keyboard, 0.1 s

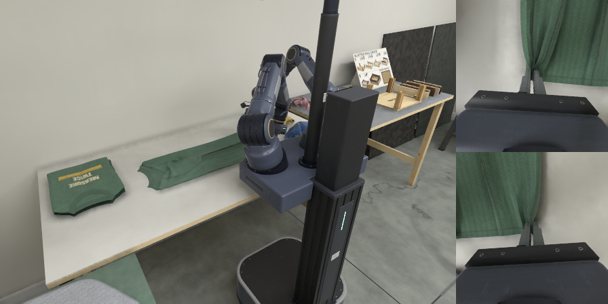R 106 745 1534, -26 95 -16, -53 0 85, 4. L 214 745 1364, -25 95 -17, -54 0 84, 6. Base. Camera 1589, -1 50 87, 100 3 0

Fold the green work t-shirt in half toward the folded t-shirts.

R> a1 r9 s1 x4 L> a1 r9 s2 l1 x6
